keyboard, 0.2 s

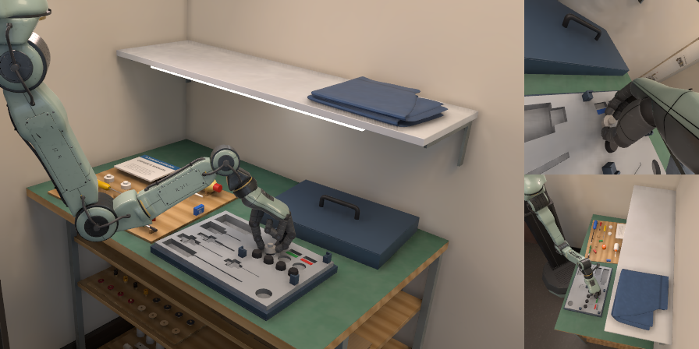R 71 773 1316, 2 99 -12, 100 -2 0, 25, tips 19 34 148, 30 77 150, 8 78 150, -14 52 67. Base. Camera 1625, 3 40 92, 100 -6 0

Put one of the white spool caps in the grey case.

> f1 s2 i4 x15
